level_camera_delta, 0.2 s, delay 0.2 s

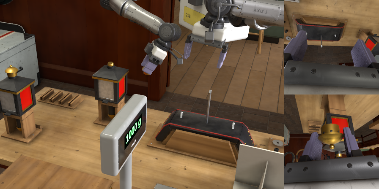R 34 627 1378, -50 87 -5, 11 0 -99, 47. L 197 439 1039, -14 99 -6, -91 -10 39, 94. Base. Camera 1681, 1 48 88, 100 -2 0

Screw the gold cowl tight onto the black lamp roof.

R432433498500522502490 L500500500 B500500500
